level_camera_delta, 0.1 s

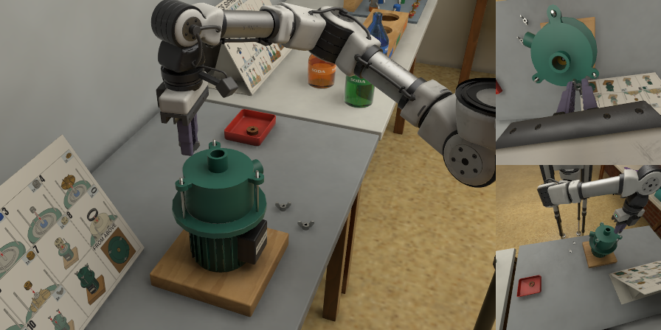R -110 535 834, 1 100 0, -25 0 -97, 14. Base. Camera 845, -1 57 82, 100 1 0

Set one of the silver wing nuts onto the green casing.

R486510469500482500486
